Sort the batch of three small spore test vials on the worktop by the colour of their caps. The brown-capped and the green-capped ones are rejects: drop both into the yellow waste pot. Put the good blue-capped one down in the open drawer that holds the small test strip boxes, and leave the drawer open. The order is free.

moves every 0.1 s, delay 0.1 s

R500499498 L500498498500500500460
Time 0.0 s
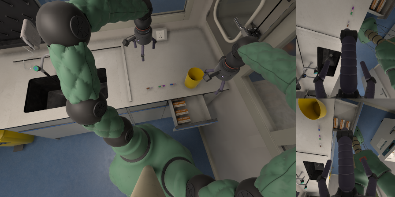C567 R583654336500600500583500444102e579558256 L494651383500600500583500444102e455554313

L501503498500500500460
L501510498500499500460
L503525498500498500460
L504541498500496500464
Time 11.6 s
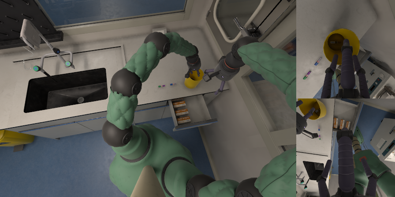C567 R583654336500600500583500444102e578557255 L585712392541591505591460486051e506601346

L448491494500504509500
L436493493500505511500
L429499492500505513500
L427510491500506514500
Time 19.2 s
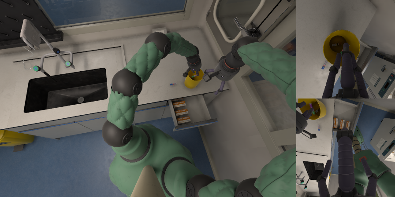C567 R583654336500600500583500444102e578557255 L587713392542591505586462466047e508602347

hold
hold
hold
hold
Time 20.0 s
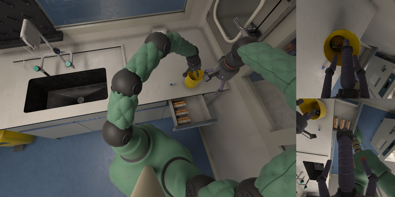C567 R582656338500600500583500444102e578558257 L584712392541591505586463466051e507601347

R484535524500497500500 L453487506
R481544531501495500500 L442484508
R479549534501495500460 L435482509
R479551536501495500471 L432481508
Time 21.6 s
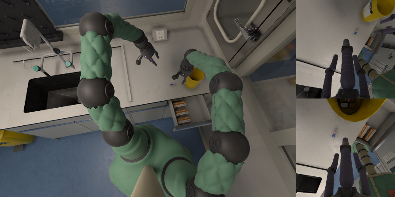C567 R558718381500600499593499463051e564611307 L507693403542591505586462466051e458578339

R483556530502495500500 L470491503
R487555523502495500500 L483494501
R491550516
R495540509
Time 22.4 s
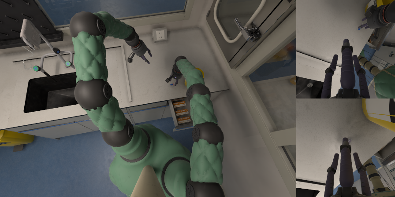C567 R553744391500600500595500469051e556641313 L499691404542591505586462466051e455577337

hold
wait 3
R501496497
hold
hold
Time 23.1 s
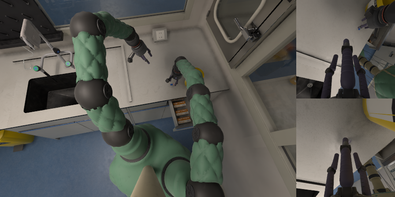C567 R553743391500600500595500469051e556641313 L499691404542591505586462466051e455577337

R500497497
hold
hold
hold
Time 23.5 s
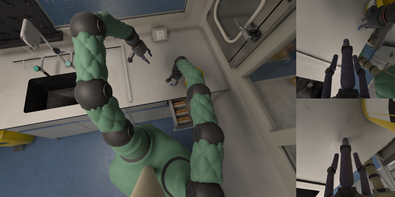C567 R553743391500600500595500469051e556640313 L499691404542591505586462466051e455577337

R501503498
R501509498500501500500
R501516498
R501520499
R501518499500501500500
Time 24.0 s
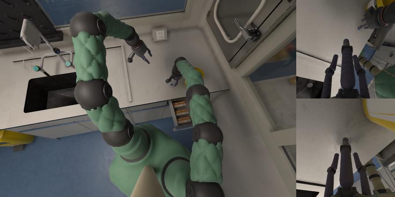C567 R553747391500600500595500468051e556645313 L499691404542591505586462466051e455577337

R501514498
R501507498
hold
hold
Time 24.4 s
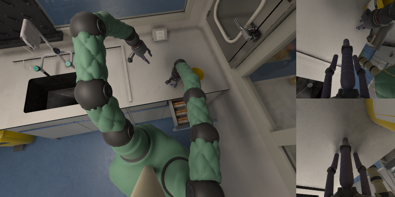C567 R553752391500600499595500467051e555651312 L499691404542591505586462466051e455577337

hold
hold
R500498498501500500463
hold
hold
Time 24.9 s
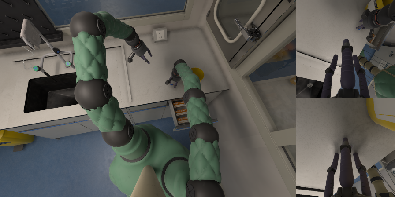C567 R553752391500600500595500467051e555650313 L499691404542591505586462466051e455577337

hold
hold
hold
hold
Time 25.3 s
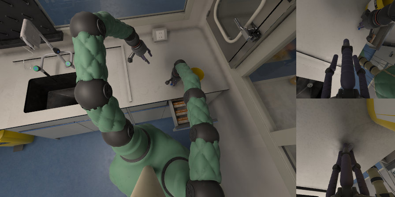C567 R553752391500600500595500467019e555650313 L499691404542591505586462466051e455577337

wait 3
R500490497
R501481497
R505465494500501500500
R509453490
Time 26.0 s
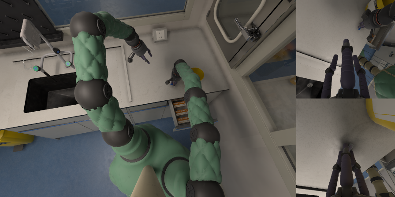C567 R553749391500600500594500467019e556645313 L499691404542591505586462466051e455577337

R517444482499502500500
R524441475499503500500
R531444467499504500500
R537448463499504500500
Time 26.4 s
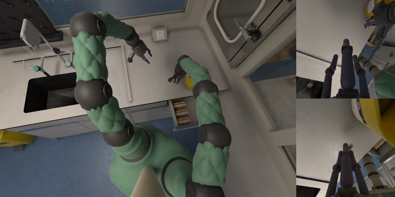C567 R560731385500600501594500465019e564623310 L499691404542591505586462466051e455577337

R541453459499504500500
R544458457499504500500
R546468454499504500500
R549481451499505500500
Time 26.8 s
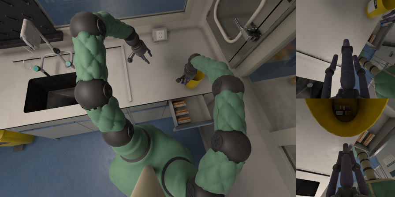C567 R573717373500600501592500461019e575604301 L499691404542591505586462466051e455577338

R550499451499504500500
R549515452499504500500
R546528454499504500500
R543537457500504500500
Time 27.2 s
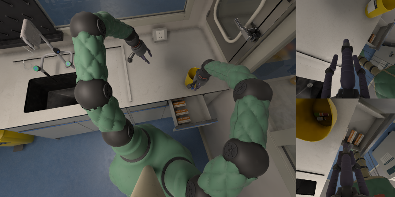C567 R586719360500600500590500457019e586600293 L499691404542591505586462466051e455577338

R540543460500504500500
R536549463500504500500
R530555469
R524560475500502500500
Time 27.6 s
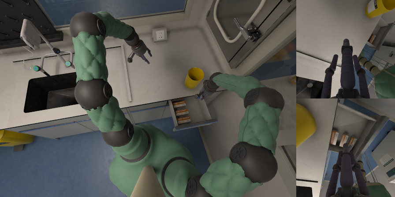C567 R600735347499600499588500453019e595608289 L499691404542591505586462466051e454577338

R516564484
R509568489
R504570494
R502571496
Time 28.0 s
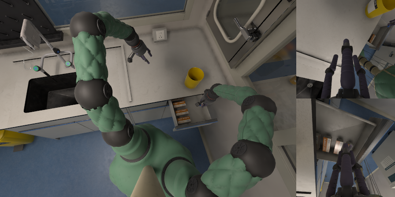C567 R604754343499600499588500452019e599625290 L498691404542591505586462466051e454577338

R500571498
R500570498
R500565499
R499559499501500499500
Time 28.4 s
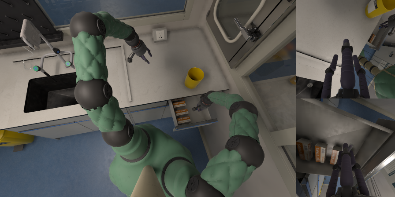C567 R604779342499600499588500452019e597647292 L498691404542591505586462466051e454577338

R499546500
R499532499
R500517500
hold
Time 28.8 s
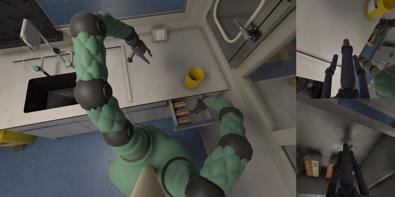C567 R604791342500600499588500452019e595660292 L498691404542591505586462466051e454577338

R500502499
hold
hold
hold
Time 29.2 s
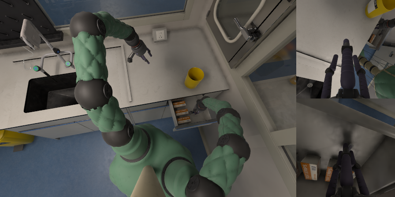C567 R604793343500600500588500452019e595661292 L498691404542591505586462466051e454577338

hold
hold
hold
R500499500
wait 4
R500500498
R500502499
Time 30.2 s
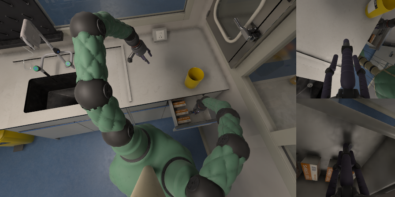C567 R604793343500600500588500452019e594661292 L498691404542591505586462466051e454577338

R499504499501500500500
R500505499
R500505499
R500505499
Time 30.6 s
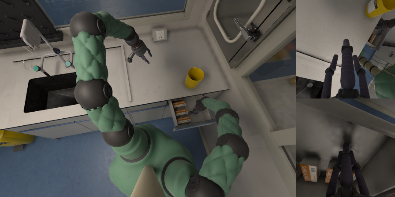C567 R604795343500600500588500452019e594663292 L498691404542591505586462466051e454577338

R500506499
R500506499
R500505499
R499498498
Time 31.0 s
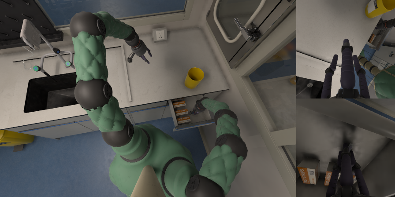C567 R605796343500600500588500452019e593665292 L499691404542591505586462466051e454577338

R499498498
hold
hold
hold
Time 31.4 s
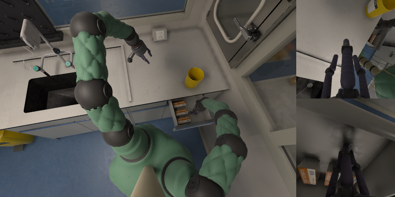C567 R604796343500600500588500452019e593665292 L498691404542591505586462466051e454577338

hold
R500498499500500500524
hold
hold
hold
